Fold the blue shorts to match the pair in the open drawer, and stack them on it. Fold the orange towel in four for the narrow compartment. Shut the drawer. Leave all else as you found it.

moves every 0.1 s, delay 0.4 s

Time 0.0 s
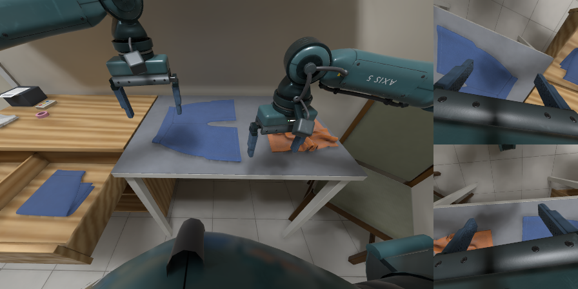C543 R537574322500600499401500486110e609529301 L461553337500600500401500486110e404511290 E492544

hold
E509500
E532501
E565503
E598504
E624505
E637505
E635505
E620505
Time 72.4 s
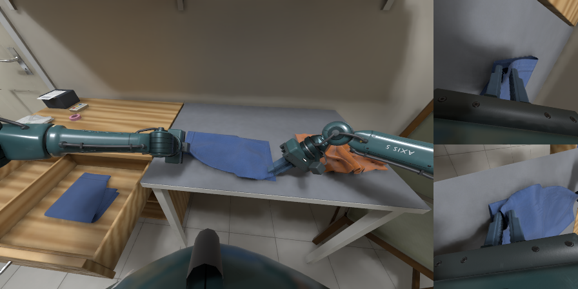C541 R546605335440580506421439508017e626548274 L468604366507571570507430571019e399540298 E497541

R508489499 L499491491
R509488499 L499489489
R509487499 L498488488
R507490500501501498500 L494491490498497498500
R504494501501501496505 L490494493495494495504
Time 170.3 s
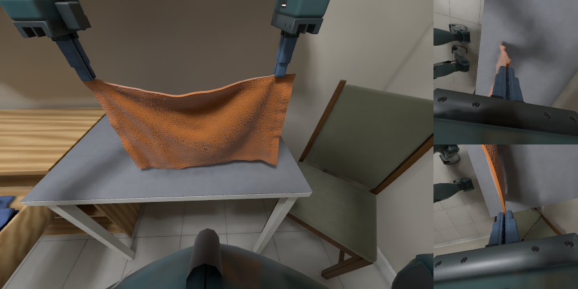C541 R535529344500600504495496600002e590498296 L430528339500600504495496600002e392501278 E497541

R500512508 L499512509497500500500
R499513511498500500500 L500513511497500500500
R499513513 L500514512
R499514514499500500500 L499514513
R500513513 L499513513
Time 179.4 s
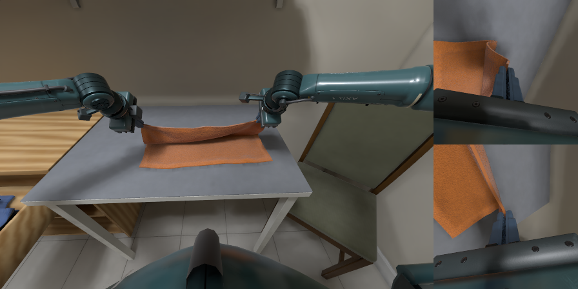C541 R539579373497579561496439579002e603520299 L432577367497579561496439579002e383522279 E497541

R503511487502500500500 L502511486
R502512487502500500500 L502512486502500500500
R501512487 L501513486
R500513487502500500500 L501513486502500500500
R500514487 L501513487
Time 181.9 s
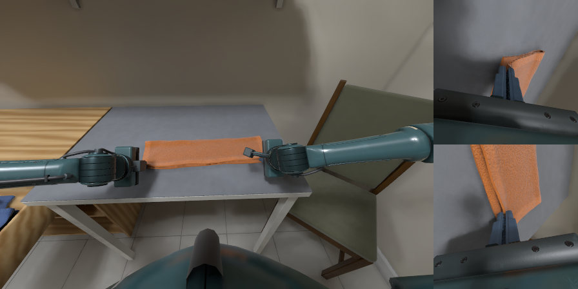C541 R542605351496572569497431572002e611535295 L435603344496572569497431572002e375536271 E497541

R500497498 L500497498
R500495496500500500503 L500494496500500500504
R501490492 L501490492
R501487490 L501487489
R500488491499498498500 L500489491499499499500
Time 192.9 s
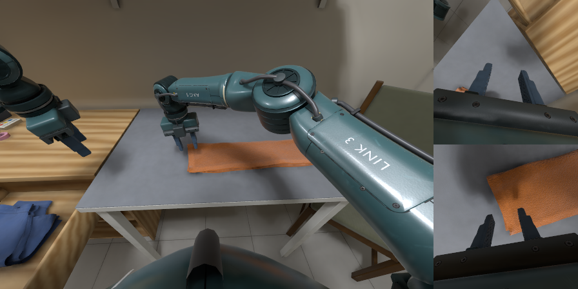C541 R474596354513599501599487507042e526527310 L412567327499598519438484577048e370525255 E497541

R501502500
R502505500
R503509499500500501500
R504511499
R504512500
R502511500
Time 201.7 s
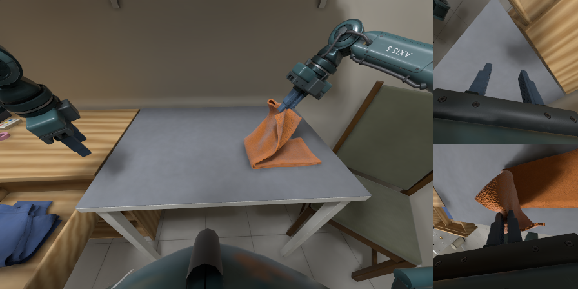C541 R552562361453588498588547505007e610526295 L412567327499598520438484577048e370525255 E497541

R522517502500500506500e505508497
R520518502500500505500
R519520502500500505500
R517521502
R516521502500500502500
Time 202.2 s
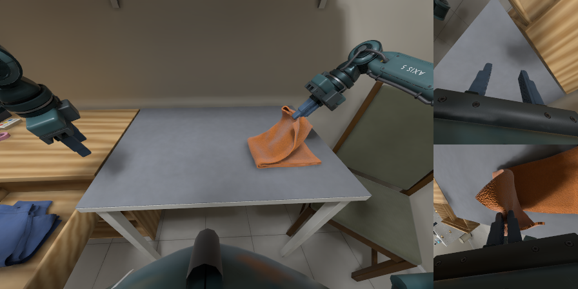C541 R567570363443582497582558504007e615532291 L412567328499598520438484577048e370525255 E497541

R514521501
R512522501500500501500
R510521502500500501500
R508520502
R506518501500500501500
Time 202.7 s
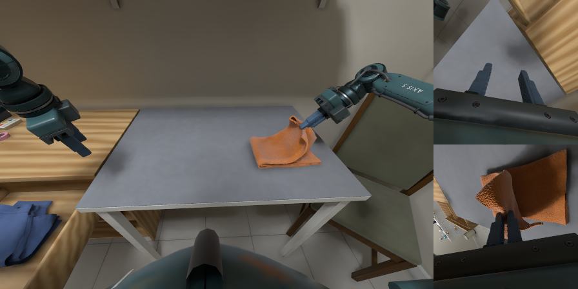C541 R577581364437577497577563504007e616537290 L412567327499598520438484577048e370525255 E497541

R505517500
R503514500500500501500
R502510501
R501507501
R500505500
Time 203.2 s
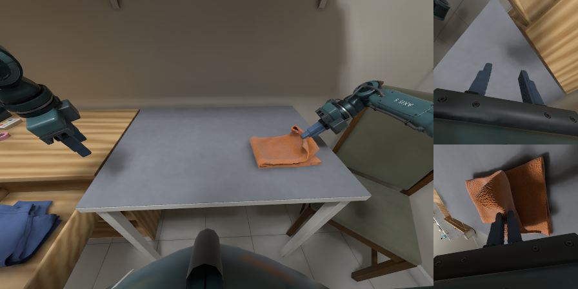C541 R582592364436576497576565504007e615542291 L412568327499598520438484577048e370525255 E497541

R500502500
hold
hold
hold
hold
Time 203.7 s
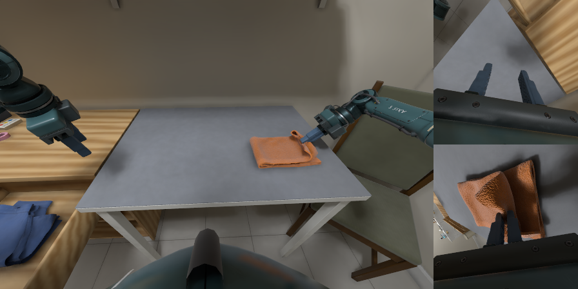C541 R583598364435576497576565504007e614544292 L412567327499598520438484577048e370525255 E497541

R500501500
R501503500
R503504500
R503504500
R503504500500500501511
R504502500
R504501500500500500516
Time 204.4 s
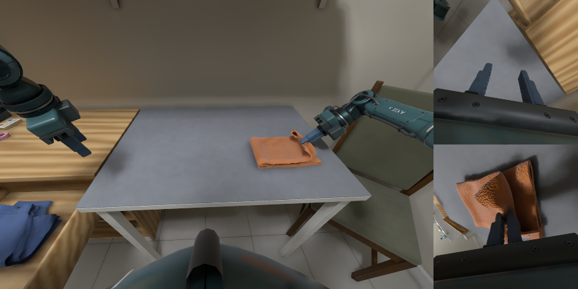C541 R583598365435576497576565504007e614545292 L412567328499598520438484577048e370525255 E497541

R505499500
R508499500500500500507
R511496501
R512492501
R512485501
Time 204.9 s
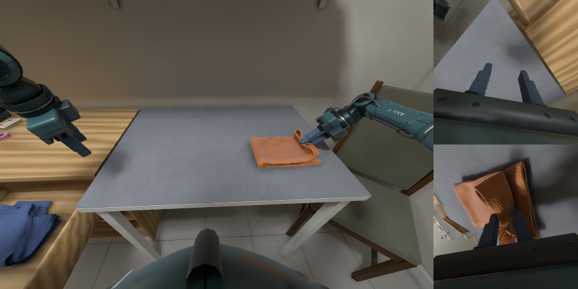C541 R585600365435576497575565504030e614545292 L412567328499598520438484577048e370525256 E497541

R511481501500500499500
R507482500500500497500
R503486499500500495503
R500486499500500492500
R499484499500500490503
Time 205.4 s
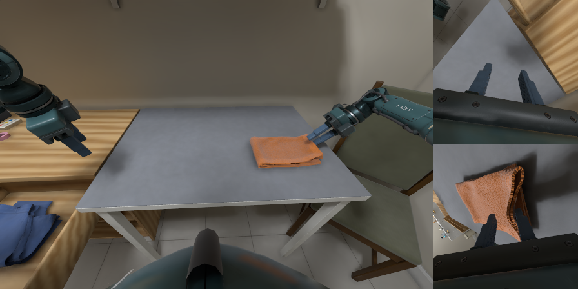C541 R591595365435576497575565504034e613544293 L412567328499598520438484577048e370525255 E497541

R497483499500500490500
R496485499500500490500
R495488499500500490500e501486497
R494491499500500491505e500486498
R491492498501500491500e501488498
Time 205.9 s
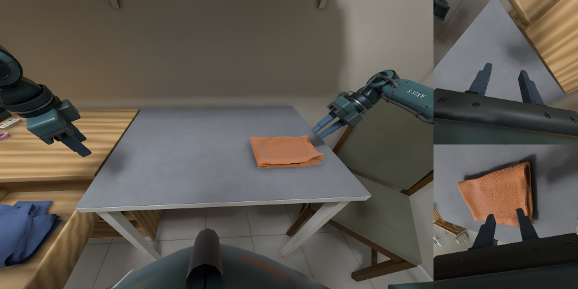C541 R592586365445584497583555505038e615538292 L412568328499598519438484577048e370525255 E497541

R487493498501499491500e500492499
R483494498500500491500
R478494498500500491505
R475496497501500492500
R473497497501500492500
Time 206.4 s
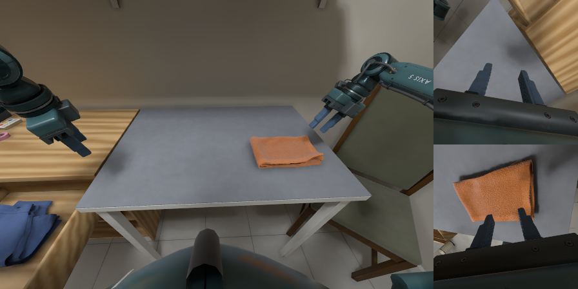C541 R589581364460591498591541505043e615531290 L412567327499598519438484577048e370525255 E497541

R476498497500500493500
R480499498500500495500
R489499499
hold
R500500500
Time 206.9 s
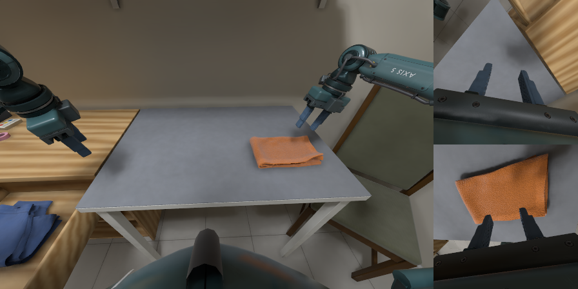C541 R576578363477597499597523506048e614528292 L412568328499598519438484577048e370525256 E497541

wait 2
R498500500500500499500
R495500499500500498503
R489501499500500496500
R485502499500500495500
R482502499500500494500
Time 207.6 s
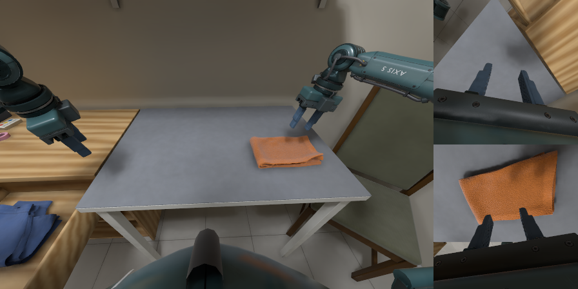C541 R572578362479598499598521506048e612526293 L412568328499598519438484577048e370525255 E497541

R481503499501500493500
R479504499501500493500
R480505499500500493503e485492510
R481506498500500493500
R482506498501500494500
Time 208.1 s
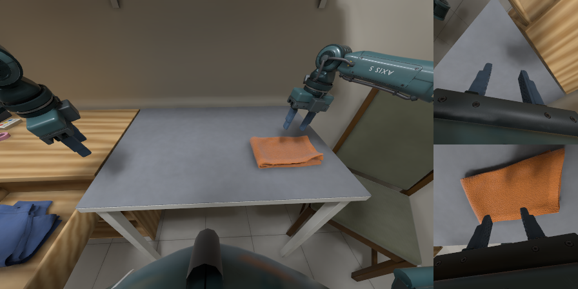C541 R566578362487599499599513505051e609525296 L412568328499598519438484577048e370525255 E497541

R482507498501500494500
R482507498500500494500
R483507499500500494500
R484508499500500494500
R485510498500500495500
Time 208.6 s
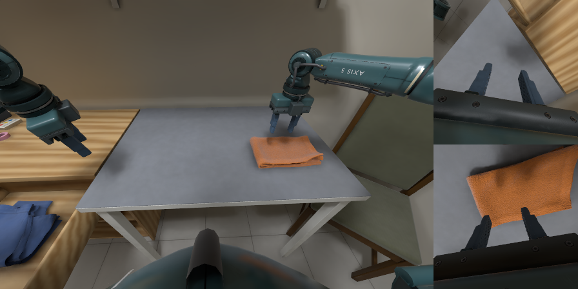C541 R555581361500600500600500506054e601522301 L412568328499598519438484577048e370525256 E497541

R485512498501500495500
R485514498501500495500
R486515498500500495500
R489514498500500496500
R490513498500500497500
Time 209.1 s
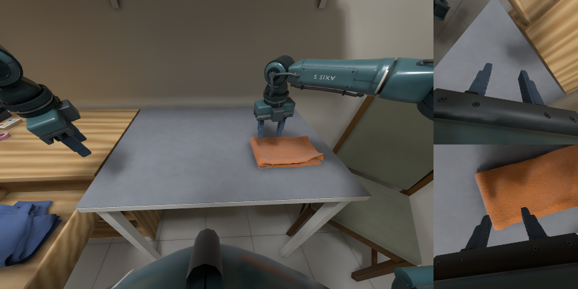C541 R546586360511599500599489506054e593522306 L412568328499598519438484577048e370525255 E497541

R493510499500500498500
R496507499
hold
hold
hold
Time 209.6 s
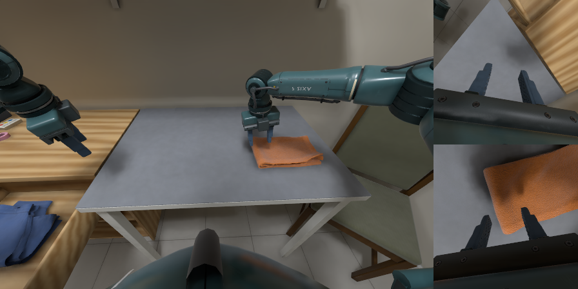C541 R539593358519598501598481506054e585524310 L412568328499598520438484577048e370525255 E497541

R500502500
R500506500
R500510500500500499500
R499513500
R499513500
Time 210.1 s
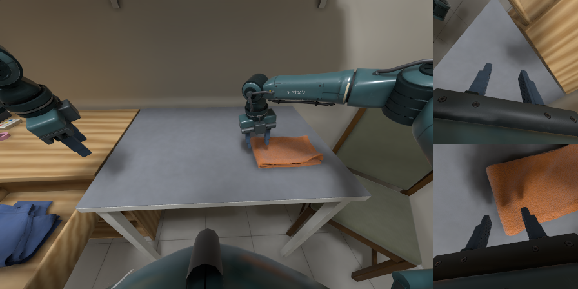C541 R538595358520598501598480506054e584524311 L412568328499598520438484577048e370525255 E497541

R500512501
R501510501
R500510500
R500509500
R500508500
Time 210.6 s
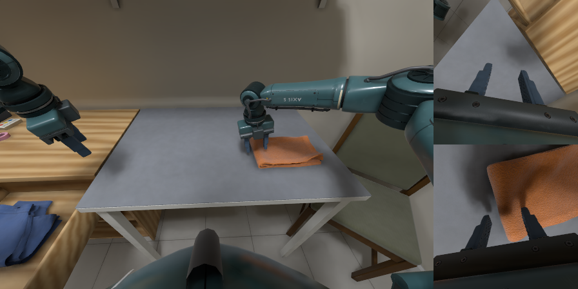C541 R538601358521598501598479506054e583527312 L412568327499598519438484577048e370525255 E497541

R500507500
R500506500
R500504500
R500503500
hold
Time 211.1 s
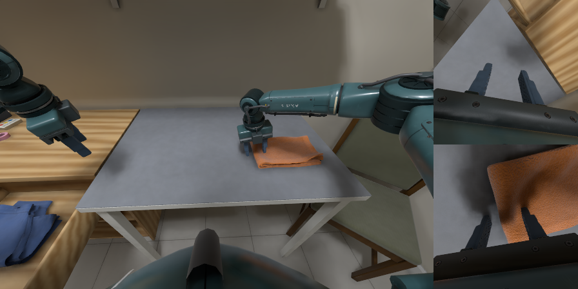C541 R538605358521598501598479506054e583530312 L412568328499598520438484577048e370525255 E497541

hold
R502503500500500499495
R503503500500500498490
R504502500500500498500
R503502500500500497494
R504502500500500496500
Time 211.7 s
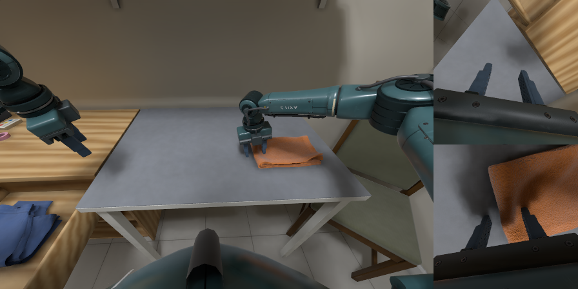C541 R538607358521598501598479506054e582530312 L412568328499598520438484577048e370525256 E497541

R503502500500500497495
R504502500500500496500
R503502500500500495494
R504502500500500494500
R503502500500500494495
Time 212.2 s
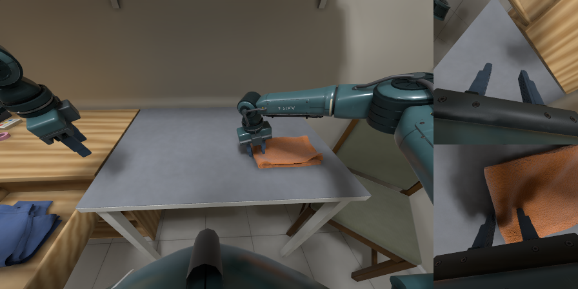C541 R540607358527596501596473506035e581530313 L412568328499598520438484577048e370525256 E497541

R504502500500500493500
R504502500501500492494
R505502500501501494500
R505502500500501496493e494497501
R505501500
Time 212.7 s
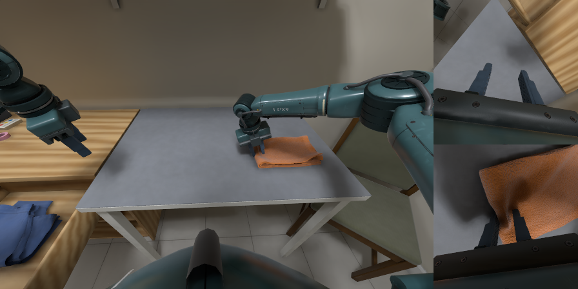C541 R541607359536593502593464506025e578530314 L412568328499598520438484577048e370525256 E497541

R505501500500500498500
hold
hold
R503503500499500500492
hold
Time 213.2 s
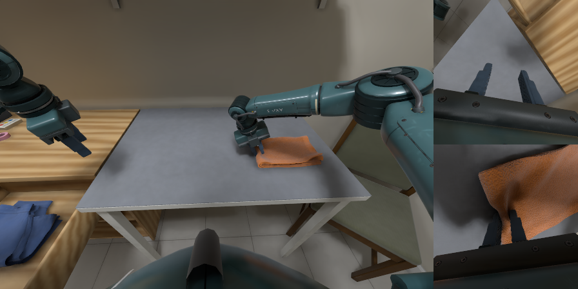C541 R542606359543590502590457505016e574528315 L412568328499598520438484577048e370525256 E497541

R503503500500500500494
R503503499500500499494
R503504499499500499494
hold
hold
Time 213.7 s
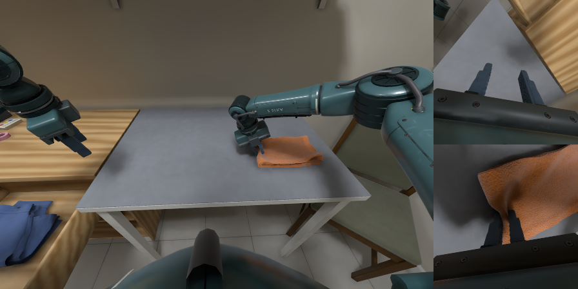C541 R542606359543590503590457505012e574528315 L412568328499598520438484577048e370525256 E497541

hold
R503502500
R504499500
R504494499
R504488499500500501500
R503481499
R503476499500500501500
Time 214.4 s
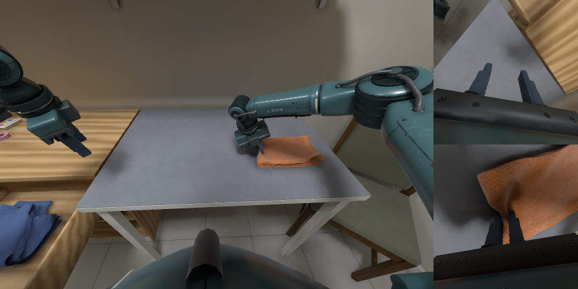C541 R542606359544590502590456505011e574528315 L412568328499598520438484577048e370525256 E497541

R504474499
R505472499500500501500
R506470498500500502500
R507468498499500502500
R508466498499500503500
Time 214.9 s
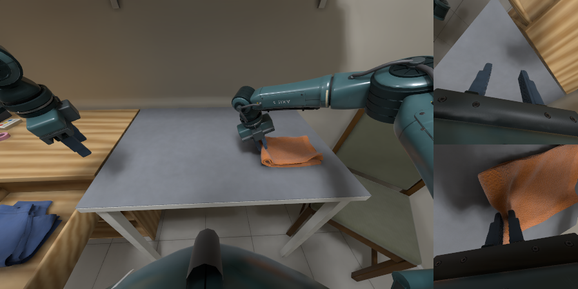C541 R544598358542591502590457505011e577524313 L412568328499598520438484577048e370525255 E497541

R510465497500499504500
R511466496500499504500
R511466496499499504500
R510468496499498503500
R509470495500498503500
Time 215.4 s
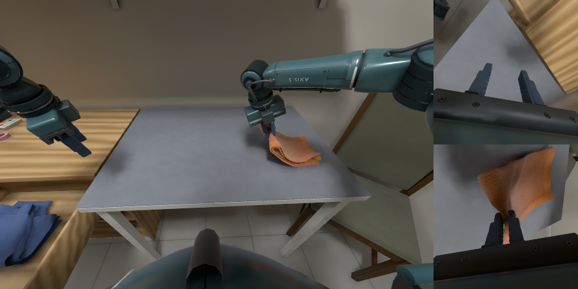C541 R547581358539592502592461506011e583516309 L412568328499598519438484577048e370525255 E497541

R506474495500498503500
R504478495499498503500
R500482495499496503500
R498484494500495502500e503491493
R495485494500492502500
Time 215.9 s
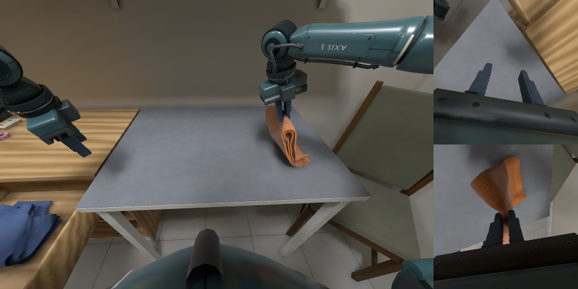C541 R553564355532595503594468508011e591509303 L412568328499598519438484577048e370525255 E497541

R492486493499490502500
R490486493499488502500
R489487493499486502500
R488488493499485502500
R487490493499485502500
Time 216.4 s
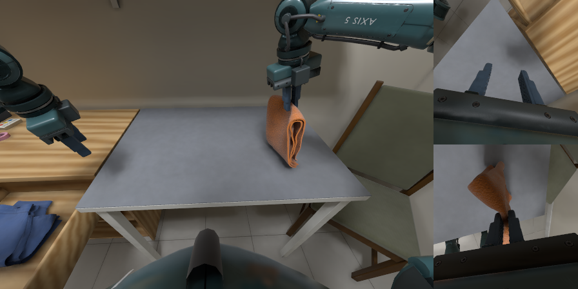C541 R553553352527596505595472517011e593505299 L412567327499598519438484577048e370525255 E497541

R487491492499484502500
R487492492500483501500
R488493493500484501500
R489494493499485501500
R490495492499485501500
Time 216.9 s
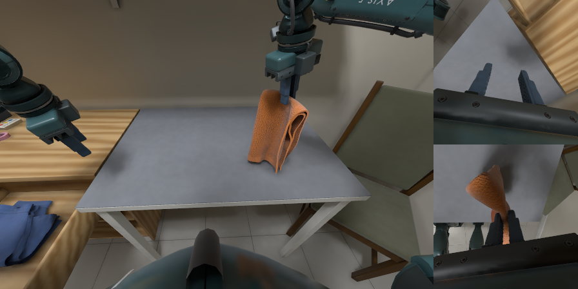C541 R547547349522597509588476541011e594503297 L412567328499598520438484577048e370525255 E497541

R492497492500486500500
R493498493500487500500
R493498493499487500500
R493498493499487500500
R493498493500487500500
